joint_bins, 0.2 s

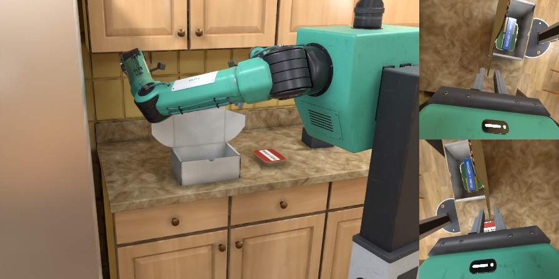R joints 73 24 -72 86 80 -80 -20, 660 -19 260, 8 34 -94, 98 -20 1, 22. L joints 67 35 -49 59 80 -100 -84, 735 322 262, -7 -33 -94, -98 22 0, 22. Torso joints 862. Base. Camera -718 946 710, 81 -48 -34, -51 -86 1

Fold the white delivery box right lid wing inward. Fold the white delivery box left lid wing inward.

127 128 127 127 129 129 128 50 126 128 128 129 128 129 129 51 128 128 128 128
